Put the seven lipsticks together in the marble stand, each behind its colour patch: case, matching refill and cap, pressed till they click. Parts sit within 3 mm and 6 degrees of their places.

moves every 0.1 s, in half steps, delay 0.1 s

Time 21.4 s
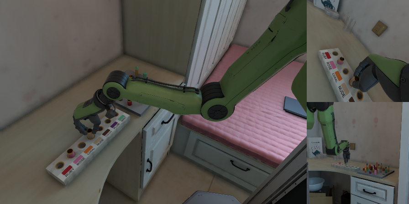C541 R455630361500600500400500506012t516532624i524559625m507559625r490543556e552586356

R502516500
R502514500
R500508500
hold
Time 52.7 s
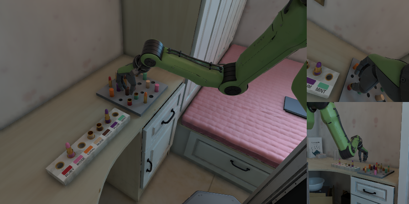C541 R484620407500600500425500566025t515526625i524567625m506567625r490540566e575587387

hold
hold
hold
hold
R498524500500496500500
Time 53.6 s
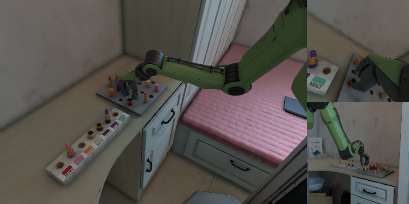C541 R485631410500600500423500564018t515530625i524565626m506563626r490540566e578587387

R500516500500498500500t500503500i500494500m500499500
Rt499500500i500494500
Rt500505498i499498499m500497498
Rt501510497i499497498m500494498r500500498
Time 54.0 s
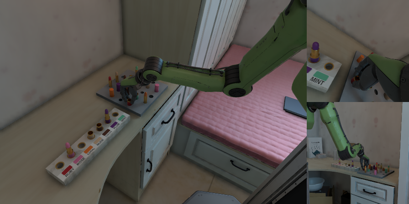C541 R485635410500600500422500562014t515532625i524560626m506561626r490540566e578588386

Rt502515495i498495497m500493497r500500497
R502498500
R500480500500502500500r500500497
R498456498500504500500t500509497i499496499m500495498r500500497
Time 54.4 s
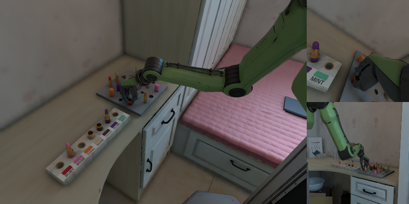C541 R485636410501600500422500562012t516533624i524560625m506560625r490540563e578588386

R493424491500506500500
R486406478r500501497
R473408457500492500500
R459428435500478500500t501511497i499495498m500494498r500501497
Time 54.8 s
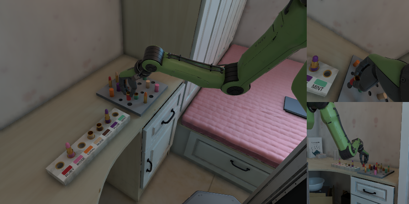C541 R484622408500600500424500565012t515533624i523561625m506560625r490540560e576587387

R447458416500464500500t501512497
R439482401500456500500r500501498
R434496390500454500500
R432498388500454500500t501512496i499494498m499493497r500501499
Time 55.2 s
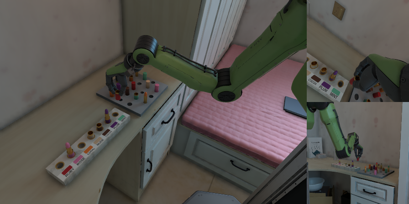C541 R474612392500600500411500546012t515533624i523561625m507560626r490542557e566588377

R432500388500456500500t501513496r500501499
R434500390500458500500
R434500390500458500500
R434498388500460502500
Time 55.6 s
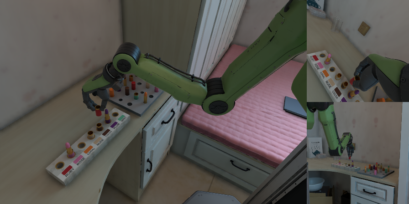C541 R460612369501600500401501515012t516534624i523561625m506560625r490543556e553586361

R434498388498462502500
R434500390498466500500
R439508397500470500500
R448520410500476502500
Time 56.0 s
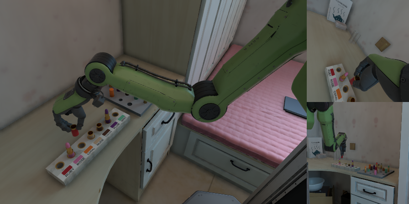C541 R447612347501600500401501488012t516534624i523561625m506560625r490543555e541579348

R463548434500484502500
R478570459
R492572483
R498556496
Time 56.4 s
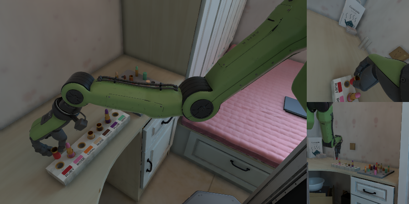C541 R438621332501600500403501475012t516534624i523561625m506560625r490543555e534573343

R502532500
Rt500509498i500496500m500495498
R500502500500502500500
Ri500496499
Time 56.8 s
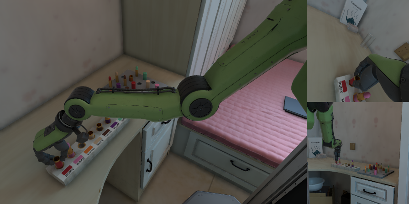C541 R438628332500600500403500476012t515534624i524561625m506560625r490543555e533572343

R500500502
hold
R498502502
R496504502500502500500
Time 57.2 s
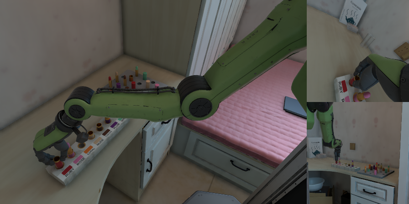C541 R438629332500600500403500476012t515533625i524560625m506560625r490543555e533572343

R496508502
R500512502
R502516500
R502518500
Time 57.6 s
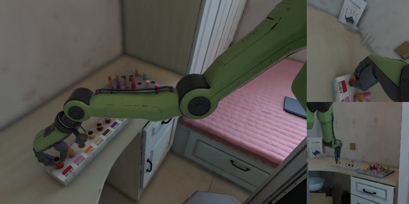C541 R437630332500600500403500477012t515533625i524560625m506560625r490543555e532571344

R502522500500502500500t500512496i499496499m500495498
R502524500t500514495i499496499m500495498
R502522500t500515495
Rt501514496
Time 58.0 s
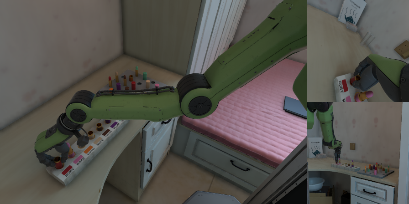C541 R437632332499600500402499478012t515533625i524560625m506559625r490543555e532572344

hold
hold
R500504500
R502494500500498498500
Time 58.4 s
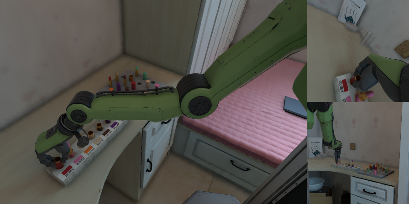C541 R437632332499600500402499478012t515532625i524560625m506559624r490543555e532572344

R502486498
R504478496t501511496
R504480496500498500500
R502492500
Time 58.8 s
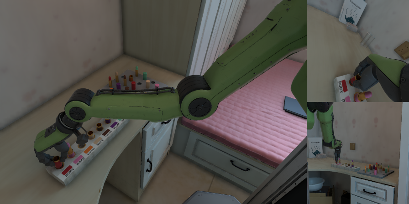C541 R438629332500600500403500477012t515534624i524561626m506560625r490543555e533572343

hold
R498500502
hold
hold
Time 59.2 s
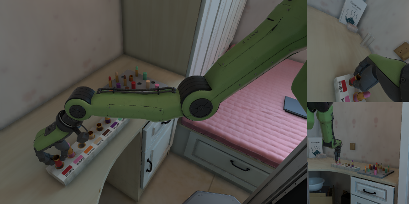C541 R438629332500600500403500477012t515534624i524561626m506560625r490543555e534573343

R500498498
R498498496
hold
hold
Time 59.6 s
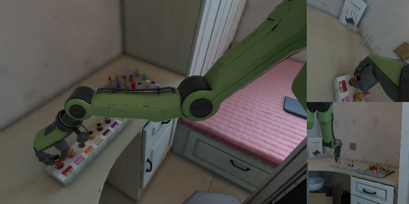C541 R438628332500600500403500477012t515534624i524561626m506560625r490543555e533572343

hold
R502504502
R502508504500502500500
R502510504t501511497i498494498m500495498
R502508502
